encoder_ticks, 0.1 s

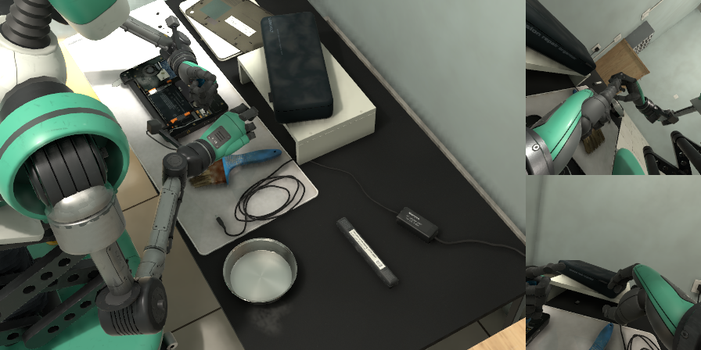R joints 29 23 -55 105 111 36 -69, 534 52 146, 57 48 -67, 79 -7 61, 32, tips 15 23 125, 24 70 125, 6 70 125, -10 40 66, -21 39 59. L joints 71 40 -90 45 -2 90 131, 468 170 130, -67 -74 4, -74 67 -2, 0, tips 67 -95 80, 23 -42 60, 5 -41 60, -12 -35 47, -29 -43 56. Torso joints 7. Camera 126 -988 1412, 24 56 -79, 88 -47 -6
2379,2313,1421,3245,3310,2458,1260,32,15,23,125,24,70,125,6,70,125,-10,40,66,-21,39,59,2852,2502,1029,2565,2021,3070,3538,0,67,-95,80,23,-42,60,5,-41,60,-12,-35,47,-29,-43,56,7

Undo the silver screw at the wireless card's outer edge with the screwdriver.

2380,2312,1421,3244,3313,2458,1258,32,15,23,124,24,69,125,6,70,125,-10,41,66,-21,39,59,2843,2490,1032,2547,2029,3072,3539,0,65,-96,79,23,-45,56,5,-44,56,-12,-37,46,-29,-44,55,6
